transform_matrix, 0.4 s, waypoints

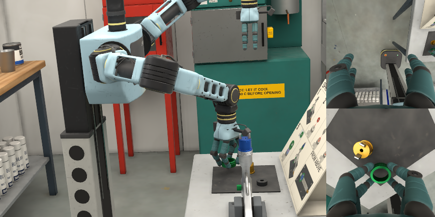R 428 -192 40, 0 0 -100, -61 -79 0, 27, tips 19 -22 130, 19 21 131, -19 21 131, -19 -20 130. L 496 223 344, 0 0 -100, 0 -100 0, 112, tips 19 66 131, 19 -66 131, -19 -66 131, -19 66 131. Base. Camera 552 -1808 693, -19 94 -28, 98 17 -7
right matrix: 0.790 -0.614 0.001 0.428 -0.614 -0.790 0.001 -0.192 0.000 -0.002 -1.000 0.040; gripper: 0.027; thumb: 0.019 -0.022 0.130; index: 0.019 0.021 0.131; middle: -0.019 0.021 0.131; ring: -0.019 -0.020 0.130
left matrix: 1.000 0.000 -0.002 0.496 0.000 -1.000 -0.001 0.223 -0.002 0.001 -1.000 0.344; gripper: 0.112; thumb: 0.019 0.066 0.131; index: 0.019 -0.066 0.131; middle: -0.019 -0.066 0.131; ring: -0.019 0.066 0.131
base: 0.000 0.000 0.000

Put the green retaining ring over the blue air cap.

right matrix: 0.924 -0.383 -0.002 0.433 -0.383 -0.924 0.003 -0.214 -0.003 -0.002 -1.000 0.147; gripper: 0.012; thumb: 0.018 -0.013 0.128; index: 0.019 0.006 0.126; middle: -0.019 0.006 0.126; ring: -0.019 -0.007 0.126
left matrix: 1.000 0.000 -0.001 0.496 0.000 -1.000 -0.001 0.224 -0.001 0.001 -1.000 0.344
